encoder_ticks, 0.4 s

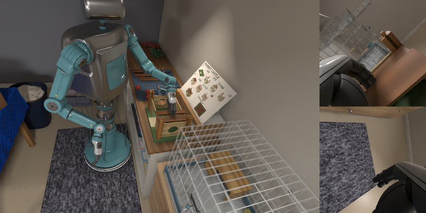R joints -22 22 -16 94 -15 -76 52, 156 -361 732, -53 -18 -83, 74 -57 -35, 96, tips 15 -12 123, 21 106 124, 4 106 125. L joints 31 18 -34 87 51 -52 -28, 523 55 974, 18 -21 -96, -57 77 -27, 49, tips 15 -15 124, 21 -79 125, 4 -79 125. Torso joints 449. Base. Camera 678 -838 1774, -20 73 -65, 91 38 15
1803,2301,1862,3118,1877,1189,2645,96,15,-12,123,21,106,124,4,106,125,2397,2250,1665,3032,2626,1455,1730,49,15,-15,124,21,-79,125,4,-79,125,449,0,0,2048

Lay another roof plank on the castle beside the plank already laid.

1803,2301,1862,3118,1877,1189,2645,96,15,-12,123,21,106,124,4,106,125,2396,2250,1665,3033,2625,1455,1731,58,14,-9,124,21,-84,125,4,-85,125,449,0,0,2048
